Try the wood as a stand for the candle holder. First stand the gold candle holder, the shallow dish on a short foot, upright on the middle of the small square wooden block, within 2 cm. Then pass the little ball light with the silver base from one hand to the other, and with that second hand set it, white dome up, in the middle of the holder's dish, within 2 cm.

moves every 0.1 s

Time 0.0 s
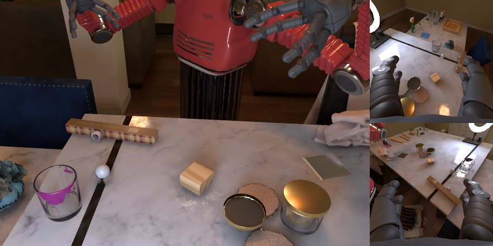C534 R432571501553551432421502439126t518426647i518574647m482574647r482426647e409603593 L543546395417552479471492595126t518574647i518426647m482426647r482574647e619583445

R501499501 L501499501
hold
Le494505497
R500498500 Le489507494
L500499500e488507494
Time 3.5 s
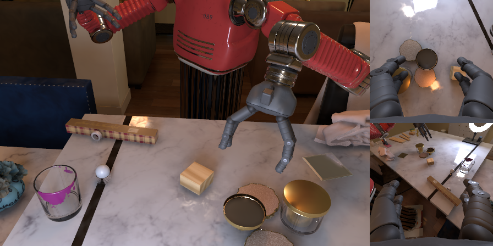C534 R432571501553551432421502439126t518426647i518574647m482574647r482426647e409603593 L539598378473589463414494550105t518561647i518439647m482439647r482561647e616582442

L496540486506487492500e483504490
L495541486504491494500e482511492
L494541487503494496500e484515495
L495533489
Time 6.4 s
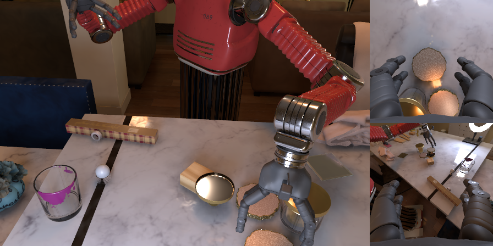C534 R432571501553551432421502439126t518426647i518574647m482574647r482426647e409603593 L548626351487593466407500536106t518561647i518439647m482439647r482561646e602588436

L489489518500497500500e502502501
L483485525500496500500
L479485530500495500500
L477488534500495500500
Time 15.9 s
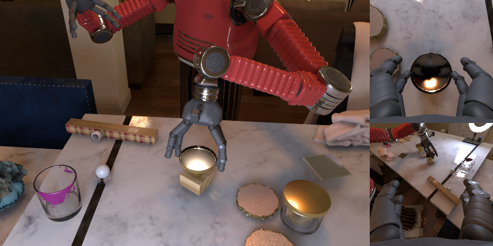C534 R432571501553551432421502439126t518426647i518574647m482574647r482426647e409603593 L511620400488593466406500533120t518568647i518432647m482447651r482553651e595591434

Lm500508501r500492501
Lm500505501r500495500
Lm500502500r500498500
Lm500499499r500501499
Lm500496499r500503499
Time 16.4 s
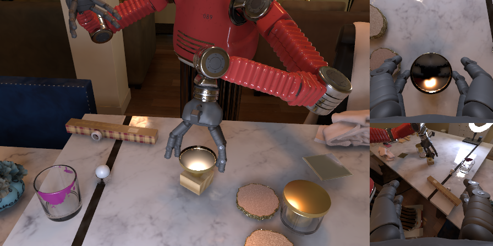C534 R432571501553551432421502439126t518426647i518574647m482574647r482426647e409603593 L511621400488593466406500533120t518568647i518432647m482446651r482555650e595591434

Lm500494498r500506498
Lm500491498r500509498
Lm500490497r500510497
Lm500492498r500508498
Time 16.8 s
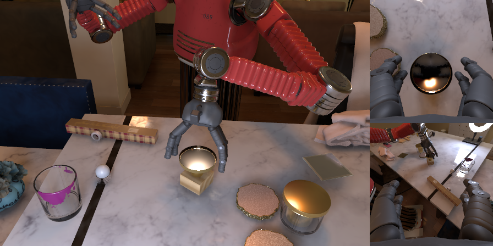C534 R432571501553551432421502439126t518426647i518574647m482574647r482426647e409603593 L511621400488593466406500533120t518568647i518432647m482438649r482563648e595591434

Lm500495498r500505498
Lm500497499r500503499
hold
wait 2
L502488504
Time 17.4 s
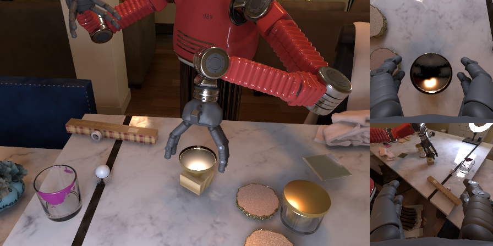C534 R432571500553551432421502439126t518426647i518574647m482574647r482426647e409603593 L511621400488593466406500533120t518568647i518432647m482432647r482568647e595591434

L502477509t500497500i500501500m500501500r500499500
L497471512500504499500t500494500i500505500m500504500r500495500e493486493
L489473512501509499500t500491500i500508500m500508500r500492500e491482491
L479484508501514499500t500490500i500510500m500510500r500490500e486487492
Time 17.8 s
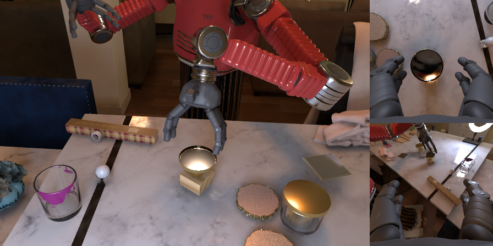C534 R432571501553551432421502439126t518426647i518574647m482574647r482426647e409603593 L509611404487593467408501539109t518562647i518437647m482437647r482563647e593586432

L473498504501516499500t500492500i500510500m500511500r500490500
L469505502501518499500t500494500i500511500m500511500r500489500
L469506502501518499500t500496500i500511500m500511500r500489500
L469505502501518499500t500495500i500511499m500511498r500489498
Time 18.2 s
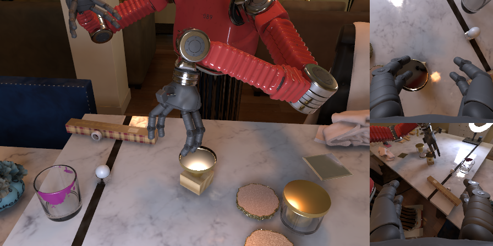C534 R432571500553551432421502439126t518426647i518574647m482574647r482426647e409603593 L494612405480594474423502563086t518552647i518451647m482452647r482548647e583587429

L469505502501518499500t500494500i500511494m500511493r500489493
L469505502501518499500t500492500i500511490m500511489r500489489
L468505502501519499500t500492496i500511486m500510486r500490486
L469505502501518499500t500491493i500504493m500504493r500496493
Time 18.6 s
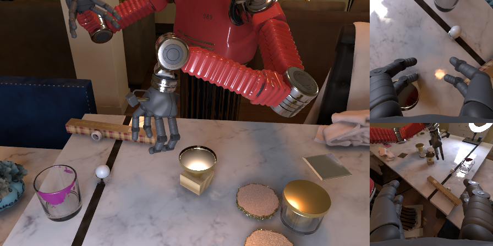C534 R432571500553551432421502439126t518426647i518574647m482574647r482426647e409603593 L480615406476595482443502582060t518542645i518466635m482467634r482533634e571589429

L469505502501518499500t500492490i500503494m500503495r500497495
L470505501501518499500i500501497m500501498r500499498
L470505501501517499500t500497495m500501498
L469505502501518499500t500497496
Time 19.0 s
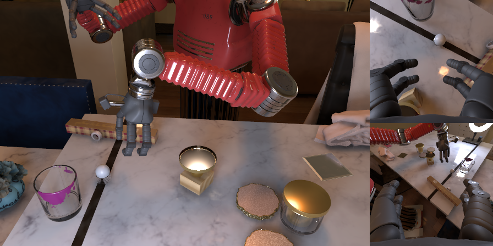C534 R432571500553551432421502439126t518426647i518574647m482574647r482426647e409603593 L469618406475596489463501593052t518536636i518468631m482468631r482532631e558589429

L469506502500517499500t500497495
L472512502501515497500t500497500i500503499m500503499r500497499
L477517501501511495500t500496501i500508497m500507497r500493497
L485520501501507494500t500499499i500499500m500499500r500501500
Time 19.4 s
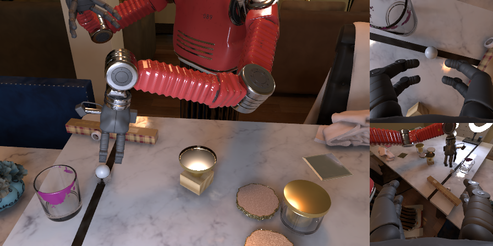C534 R432571500553551432421502439126t518426647i518574647m482574647r482426647e409603593 L456625407480598497486500599043t518531634i518472629m482472629r482528629e545588431

L492519501501503494500i500497501m500497501r500503501
L498511500500500496500
hold
L501498500t500500499
hold
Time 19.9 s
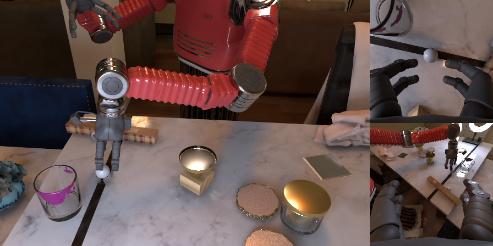C534 R432571500553551432421502439126t518426647i518574647m482574647r482426647e409603593 L454629407485599498487500599048t518532631i518468631m482468631r482532631e540588432

L500500501500500499500
L500505500500500496500
L499512499501500493500
L498519500501500493500
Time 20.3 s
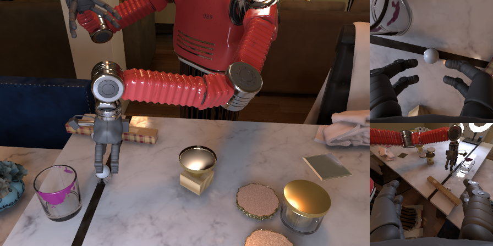C534 R432571500553551432421502439126t518426647i518574647m482574647r482426647e409603593 L454632406490599499487500599048t518532631i518468631m482468631r482532631e536588434

L499522500500500495500
L500523500
L501523500500500499500
L501518501
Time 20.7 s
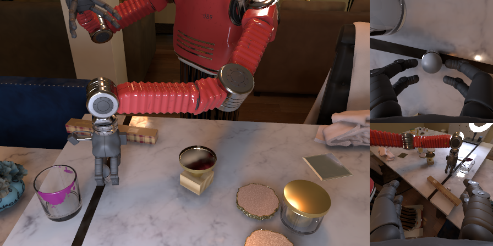C534 R432571500553551432421502439126t518426647i518574647m482574647r482426647e409603593 L454642406495600499487500599048t518532631i518468631m482468631r482532631e533590436

L501512501
L500505500
hold
hold
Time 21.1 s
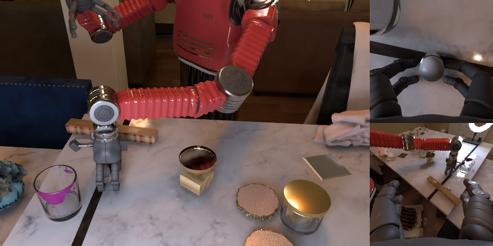C534 R432571500553551432421502439126t518426647i518574647m482574647r482426647e409603593 L454646406495600499487500599048t518532631i518468631m482468631r482532631e533592436

L501498501t500499500i500502500m500502500r500498500
Lt500496500i500505500m500505500r500495500
Lt500492500i500508500m500509500r500492500
Lt500490500i500511500m500511500r500489500
Lt500489500i500512500m500511500r500488500
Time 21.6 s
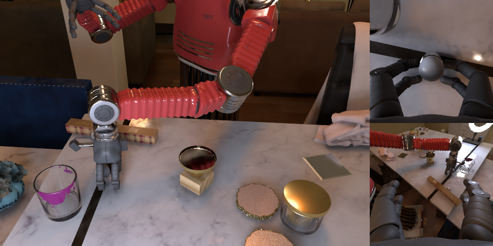C534 R432571500553551432421502439126t518426647i518574647m482574647r482426647e409603593 L454646406495600499487500599037t518526631i518473631m482474631r482526631e533592436

Lt500502500i500501500m500505500r500494500
Lt500500498i500506497m500502498r500499498
Lt500497496i500511494m500504496r500497496
Lt500493496i500512494m500507495r500494495
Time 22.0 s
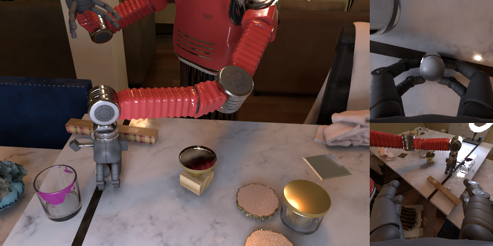C534 R432571500553551432421502439126t518426647i518574647m482574647r482426647e409603593 L454646406495600499487500599035t518526631i518475631m482481630r482519630e533592436

Lm500506497
Lt500489497i500514495m500507498r500493498
hold
Lm500503500r500497500
